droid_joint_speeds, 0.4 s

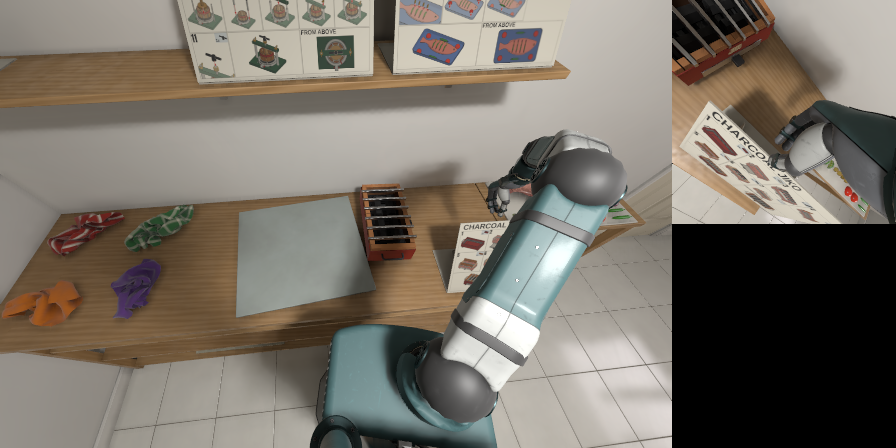R joints 28 48 74 49 -43, 582 -294 299, -47 -22 -86, 85 17 -50, 17, tips 15 31 124, 21 63 125, 4 63 125. Torso joints 852. Base. Head 7 55. Camera 12 181 953, 57 7 -82, 12 -99 0

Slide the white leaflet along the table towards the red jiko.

[0.01, 0.01, -0.01, 0.01, -0.01, 0.82, 0.000, 0.000, 0.000, 0.000, 0.000, 0.000, 0.000, 0.000, 0.000, 0.000, 0.000, 0.000, 0.000, 0.00, 0.00]
